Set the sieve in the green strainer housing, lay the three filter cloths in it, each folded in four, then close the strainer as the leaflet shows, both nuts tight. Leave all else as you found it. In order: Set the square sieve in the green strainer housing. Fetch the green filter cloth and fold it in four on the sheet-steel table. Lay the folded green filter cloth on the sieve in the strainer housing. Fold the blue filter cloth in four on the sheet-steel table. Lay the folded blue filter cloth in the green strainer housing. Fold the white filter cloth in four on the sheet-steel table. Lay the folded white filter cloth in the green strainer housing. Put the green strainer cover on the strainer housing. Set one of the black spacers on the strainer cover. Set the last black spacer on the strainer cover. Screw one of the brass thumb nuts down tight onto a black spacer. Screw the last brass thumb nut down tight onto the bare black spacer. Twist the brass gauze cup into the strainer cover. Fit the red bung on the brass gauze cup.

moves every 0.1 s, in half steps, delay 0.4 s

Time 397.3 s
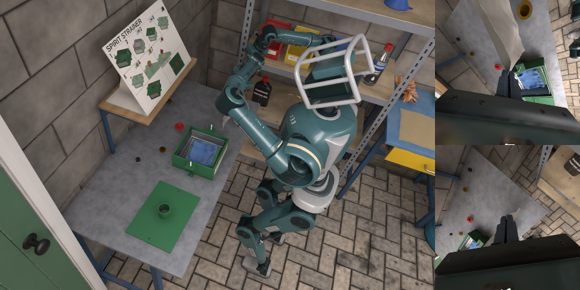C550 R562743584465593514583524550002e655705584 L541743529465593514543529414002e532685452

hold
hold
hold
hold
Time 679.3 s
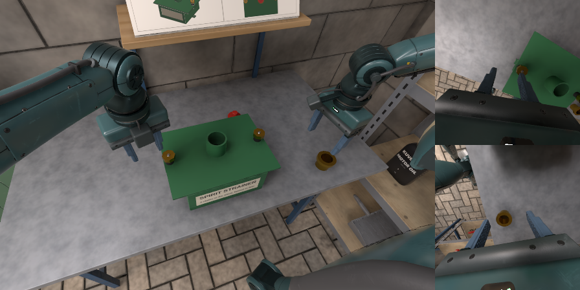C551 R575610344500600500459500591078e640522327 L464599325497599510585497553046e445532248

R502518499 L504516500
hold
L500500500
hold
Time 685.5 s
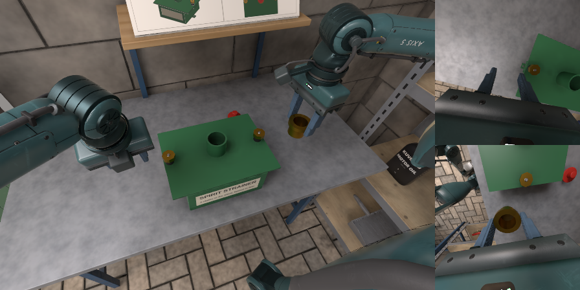C551 R551594342500600500460500592053e628546342 L457599317491595530591496541046e435531234

R423504509e425496523 L474504481514508507500
R429508508e438488517 L476506480512508508500
R438506508e447482513 L477506484511508506500
R453504508e463480510 L484504490509506505500
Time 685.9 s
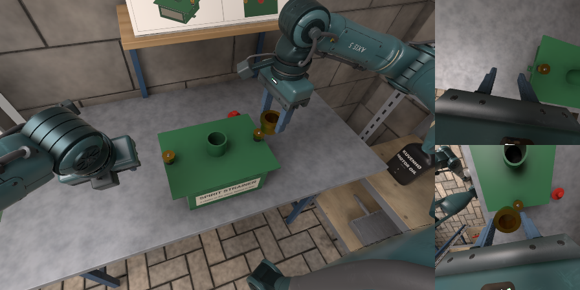C551 R534591343500600500460500592053e606561352 L451601313488591540594497534046e431531224

R468504506e475482507 L490504492505504502500
R482502504e484490503 L494500496503502501500
hold
hold
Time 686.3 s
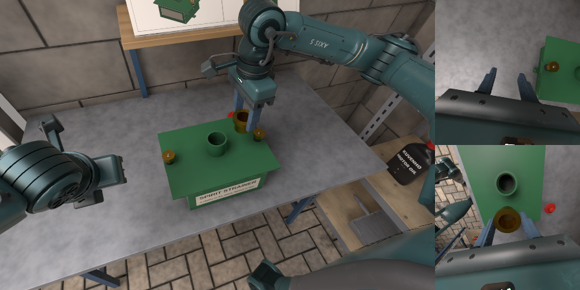C551 R519593344500600500461500592053e591559356 L445602309486586549596499528046e428533215

R502500499
R499500498
R486502493e486492502
R470502487e471486504
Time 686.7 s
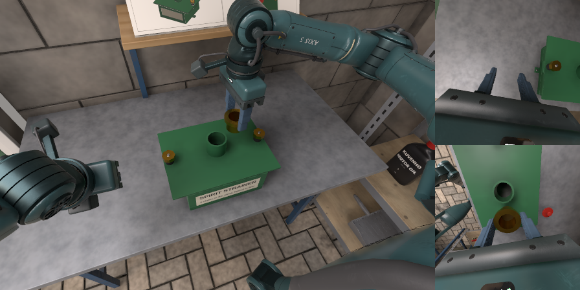C551 R516593345500600500461500592053e587557357 L445602308486585551596499527046e427534213

R465504485e464490503
R466506487
R468512488
R471516489 L500500500
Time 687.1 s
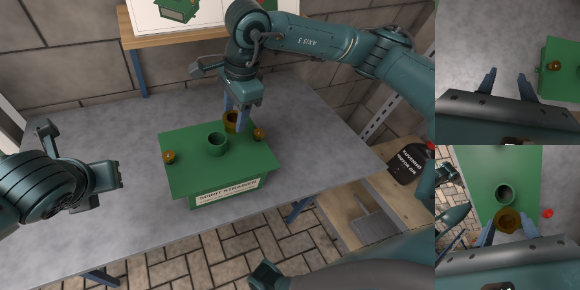C551 R514594344500600500460500592053e586556357 L445602308486585551596499527046e427534213

R483512492
hold
R500500500
hold
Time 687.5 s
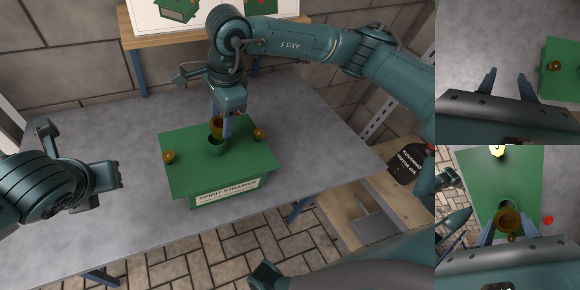C551 R506596341500600500461500592053e578556357 L445602308486585551596499527046e427534213

hold
R500502500
R500504500
R498506501
R498508501
R500510500
R500510500
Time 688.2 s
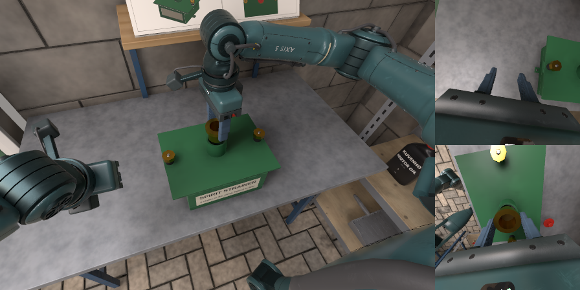C551 R505597340500600500461500592053e576557357 L445602308486585551596499527046e427534213

R500510500
R500510500
R501510502
R501510502
